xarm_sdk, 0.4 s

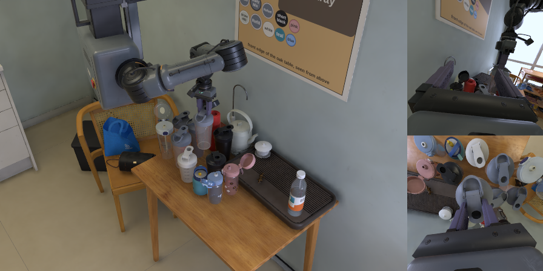R 355 -98 333, 0 -1 -100, -61 80 0, 34. L 313 148 354, 69 -70 17, -71 -70 0, 94. Base. Camera -268 -1513 1410, 31 72 -62, 91 -41 -2
right.set_servo_cartesian([355.1, -97.9, 333.1, -179.9, -0.3, -142.7])
right.set_gripper_position(303)
left.set_servo_cartesian([313.4, 147.6, 354.1, -1.5, -79.9, 136.2])
left.set_gripper_position(850)
base.move(0.0, 0.0, 0.0)

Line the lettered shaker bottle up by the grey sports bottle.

right.set_servo_cartesian([354.7, -98.7, 273.2, -179.9, -0.2, -142.6])
right.set_gripper_position(4)
left.set_servo_cartesian([313.4, 147.7, 354.5, -1.5, -79.9, 136.2])
